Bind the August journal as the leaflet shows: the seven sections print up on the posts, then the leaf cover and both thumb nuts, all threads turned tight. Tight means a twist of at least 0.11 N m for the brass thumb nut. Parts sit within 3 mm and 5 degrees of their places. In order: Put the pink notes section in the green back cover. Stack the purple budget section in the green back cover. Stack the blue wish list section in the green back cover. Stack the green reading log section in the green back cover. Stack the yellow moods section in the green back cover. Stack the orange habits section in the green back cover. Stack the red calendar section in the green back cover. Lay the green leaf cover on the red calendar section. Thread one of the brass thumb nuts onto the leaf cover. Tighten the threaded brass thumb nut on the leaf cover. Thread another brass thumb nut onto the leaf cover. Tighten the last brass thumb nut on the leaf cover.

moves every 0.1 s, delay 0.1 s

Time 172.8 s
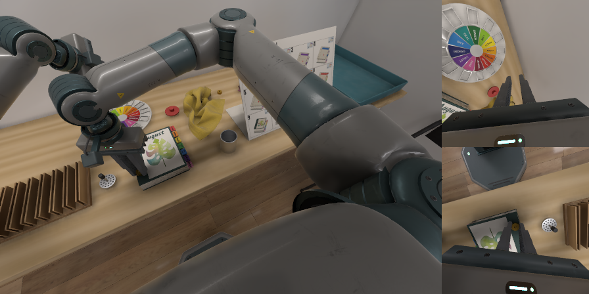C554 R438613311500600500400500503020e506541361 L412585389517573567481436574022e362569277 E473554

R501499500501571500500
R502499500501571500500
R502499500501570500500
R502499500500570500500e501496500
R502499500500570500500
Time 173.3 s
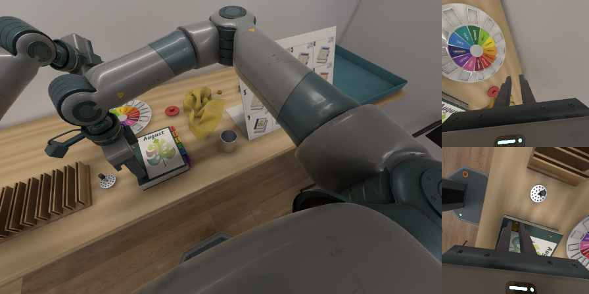C554 R438613311500600500448500586020e506540361 L412585389517573567481436574022e362569277 E473554

R502499500500571500500
R502499500500571500500
R502499499501571500500
R502499499501571500500
R502499499500570500500
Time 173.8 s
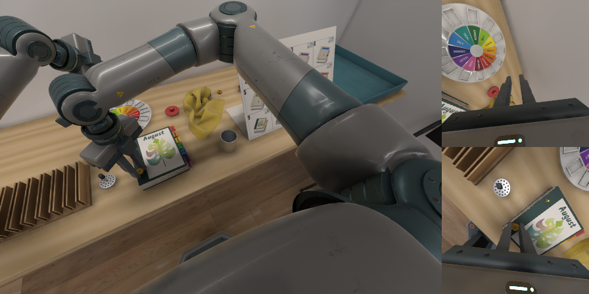C554 R437613311500600500535500594020e506538361 L412585389517573567481436574022e362569277 E473554

R502499499500570500500e501494500
R502499499500570500500
R502499499500571500500
R501499499500571500500
R501499499500571500500
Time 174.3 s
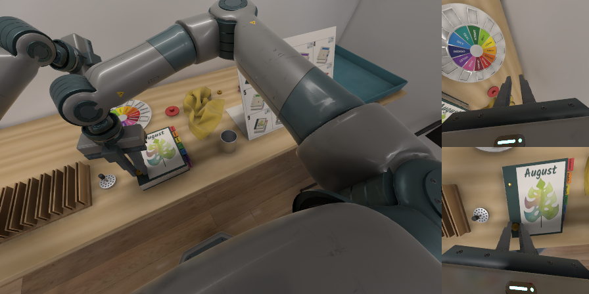C554 R438613311500600500599500512020e506535360 L412585389517573567481436574022e362569276 E473554

R501499499500567500500
R501499499500548500500
R501499499500527500500
hold
hold
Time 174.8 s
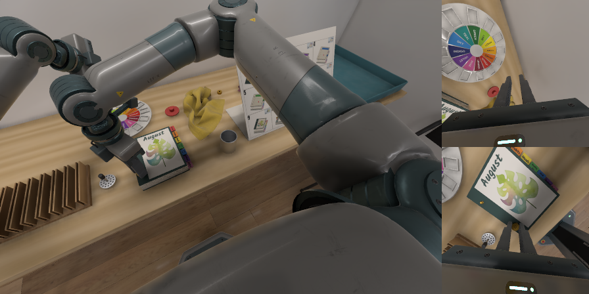C554 R438613311500600500583500444020e506534360 L412585389517573567481436574022e362569276 E473554

hold
hold
R501499499500478500511
R501499499500456500500
R501499499500439500500
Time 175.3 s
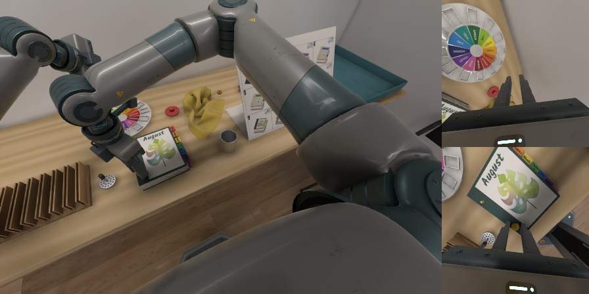C554 R438613311500600500588500453031e506534360 L412585389517573567481436574022e362569276 E473554

R501499500500433500500e501504501
R501499500500430500500
R501499500500430500500
R501499500500429500500
R501499500500429500500
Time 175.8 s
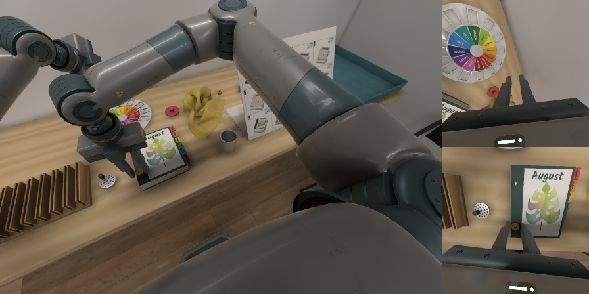C554 R438613311500600500590500544031e506536360 L412585389517573567481436574022e362569276 E473554

R501499499500429500500
R501499499500430500500
R501499499500430501500
R501499499500430501500e502503501
R502499500500429500500
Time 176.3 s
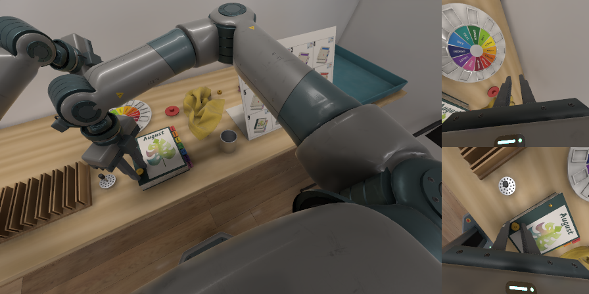C554 R437613311500600500512500599031e506538361 L412585389517573567481436574022e362569277 E473554

R501499500500429500500
R501499500500429500500
R501500499500430500500
R501499500500430500500
R501499499500429500500
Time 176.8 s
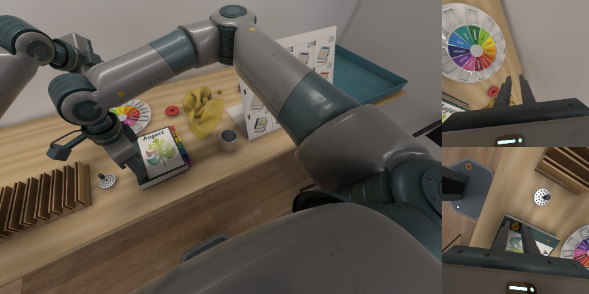C554 R438613311500600500423500564031e506539361 L412585389517573567481436574022e362569277 E473554

R501499499500429500500
R501500499500429500500e500501500
R501500500500430500500
R501499500500430500500
R501499500500430500500
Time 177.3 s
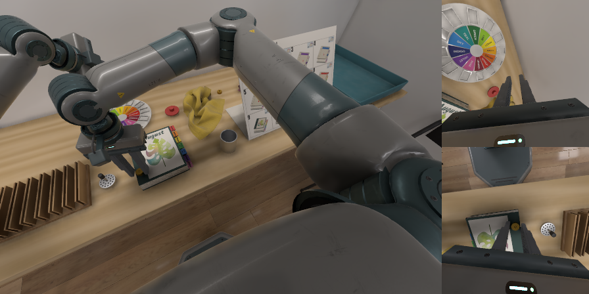C554 R438613311500600500405500470031e506540361 L412585389517573567481436574022e362569277 E473554

R501499499500429500500
R501499499500429500500
R501499499501429500500
R501499500501429500500
R501499500500433500500
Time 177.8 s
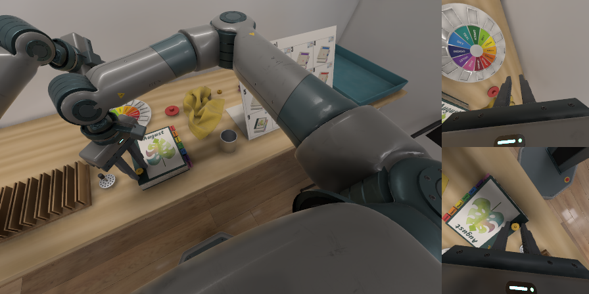C554 R437613311500600500464500407031e506542361 L412585389517573567481436574022e362569277 E473554

R501499499500452500500
R501499499500473500500
hold
R501499499500497500470
hold
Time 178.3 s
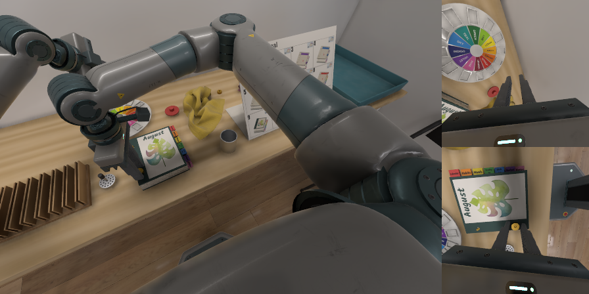C554 R437613311500600500525500403031e506543361 L412585389517573567481436574022e362569277 E473554

hold
hold
R502500500500503500500
R502500500500521500500e502498501
R502501500500541500500
R501501500500556500500
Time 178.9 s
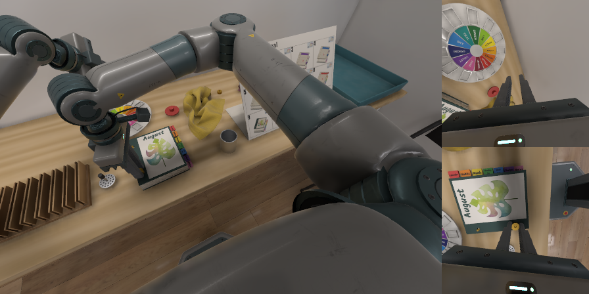C554 R437613311500600500520500402020e506543361 L412585389517573567481436574022e362569277 E473554

R501502500500563500500
R501502500500566500500
R501503500500567500500
R501503499500567500500
R501503499500567500500
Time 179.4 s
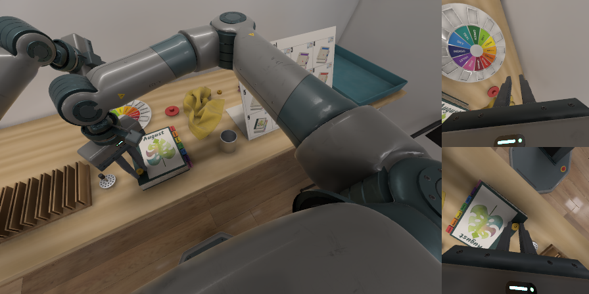C554 R437613311500600500447500415020e506542361 L412585389517573567481436574022e362569277 E473554

R501503499500567500500e500500500
R501503499500567500500
R501503499500567500500
R501503499500567500500
R501503499500562500500
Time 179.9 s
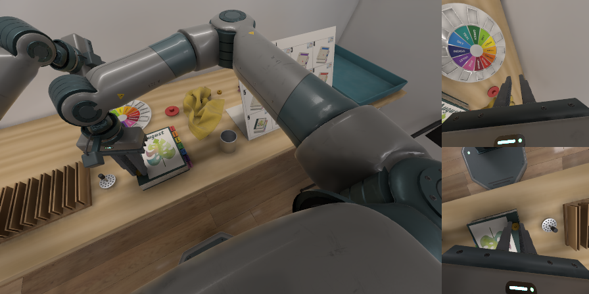C554 R437613311500600500400500502020e506541361 L412585389517573567481436574022e362569277 E473554

R501503499500557500500
R501503499500552500500e500500500
R501503499500550501500
R501503499500550501500
R501503500500548500500
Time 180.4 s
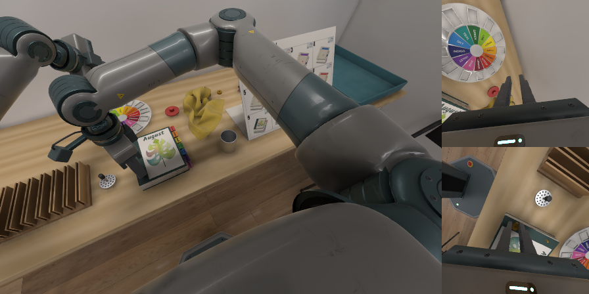C554 R437613311500600500427500568020e506540361 L412585389517573567481436574022e362569277 E473554

R501503500500539500500
R501503500500530500500
R501503500500522500500
R501503500500519500500
R501503500500517500500
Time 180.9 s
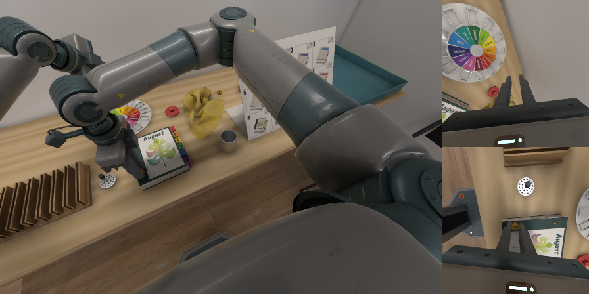C554 R437613311500600500477500597020e506540361 L412585389517573567481436574022e362569277 E473554

R501503500500517500500
R501503500500517500500
R501503500500517500500
R501503500500517500500e499499499
R501503500500517500500
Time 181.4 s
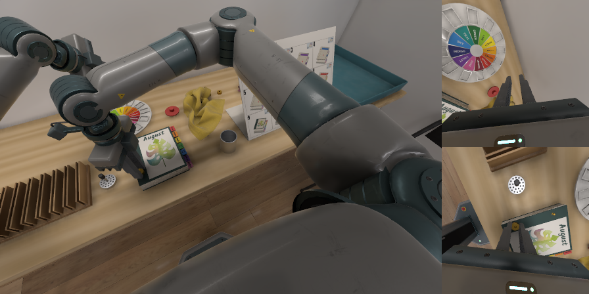C554 R437613311500600500498500600020e506540361 L412585390517573567481436574022e362569277 E473554

R501503500500517500500
R501503500500517500500
R501503500500517500500
R501503500500517500500
R501503500500517500500
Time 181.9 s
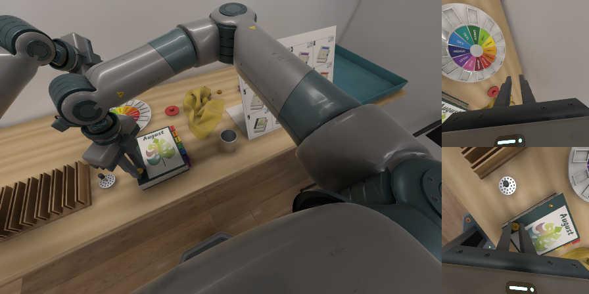C554 R437613311500600500523500597020e506538361 L412584390517573567481436574022e362569277 E473554

R501503500500517500500
R501503500500517500500
R501503500500519500500
R501503500500527500500
R501503500501537500500
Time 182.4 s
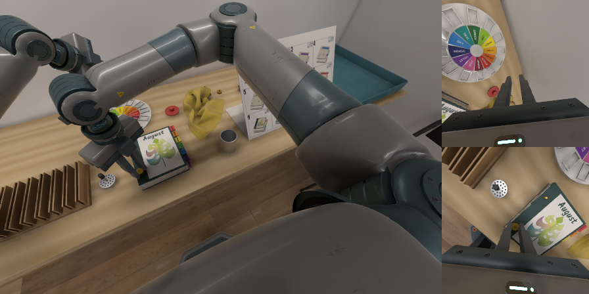C554 R437613311500600500545500589020e506538361 L412584390517573567481436574022e362569277 E473554

R501503500501545500500
R501503500500547500500
R501503500500539500500
R501503500500530500500
R501503500500522500500
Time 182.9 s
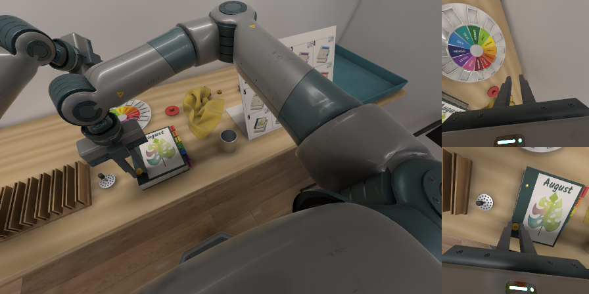C554 R437613311500600500585500553020e506537361 L412584390517573567481436574022e362569277 E473554

R501503500500519500500
R501503500500518500500
R501503500500518500500
R501499500500498500500
hold
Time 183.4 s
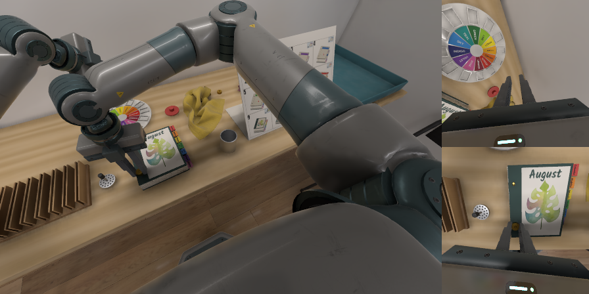C554 R437613311500600500596500528020e506537361 L412584390517573567481436574022e362569277 E473554

hold
hold
hold
R501500499500501500500
R501501499500505500500
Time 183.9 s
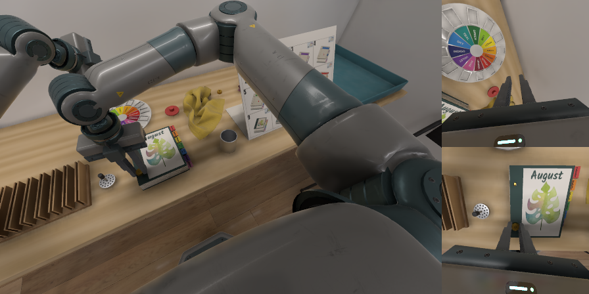C554 R437613311500600500594500533020e506537361 L412584389517573567481436574022e362569277 E473554

R501501499500509500500
R501502499500512500500
R501501499500511500500
hold
hold
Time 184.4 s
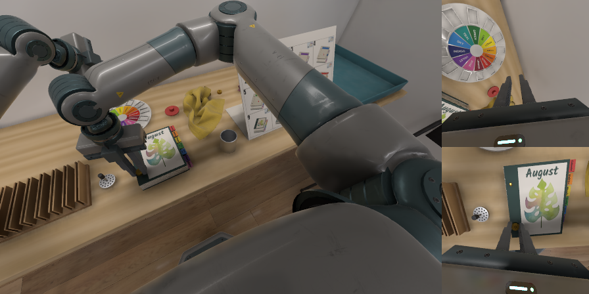C554 R437613311500600500597500523020e506537361 L412584389517573567481436574022e362569277 E473554

hold
hold
R501499499500500500500
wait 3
R501499499500500500526 L507498498499504498503
R501497499 L512498497497507495506
R501489500500501500500 L519497496495512491500
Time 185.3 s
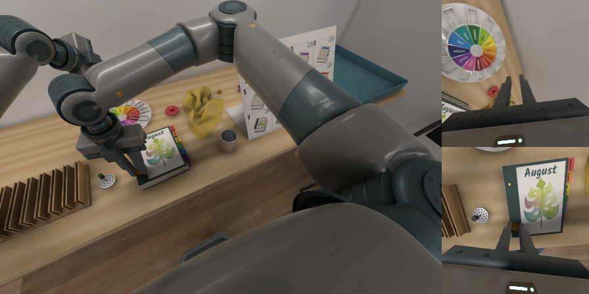C554 R437613311500600500598500522034e506537360 L412584389518573566481436575025e362569277 E473554

R503478500 L524497495494515489504
R512466501501500502500 L527496494493517487500
R525460502501499504500 L528495493493518486504
R539461503502498505500 L529494493493519486500
R550467505502498506500 L529494493493519486504
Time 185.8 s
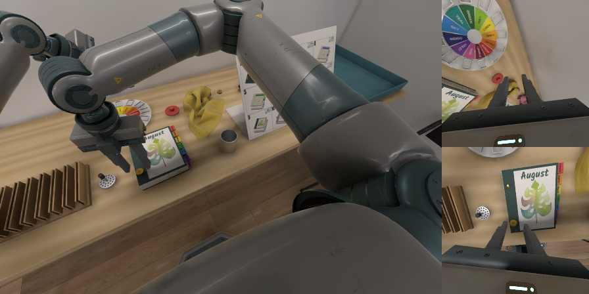C554 R441604311498600501598501521046e510531361 L421584387541573554488446583036e365569279 E473554

R555473505502497507500 L528494492493519487500
R555476505502497507500 L528493492493519487503
R548480504502497505500 L527493492493518487500
R537485502502498504500 L526493492493518487500
R523491501 L521494492494515488500
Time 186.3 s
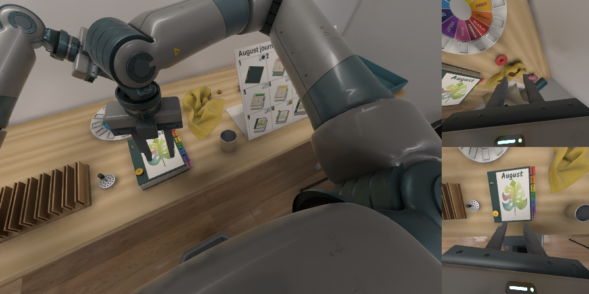C554 R460592314488599504596510525046e532525367 L432581385566568532502455590043e372570287 E473554

L516494493495512491500
L510496495497507494500
L505497497499504497503
hold
hold
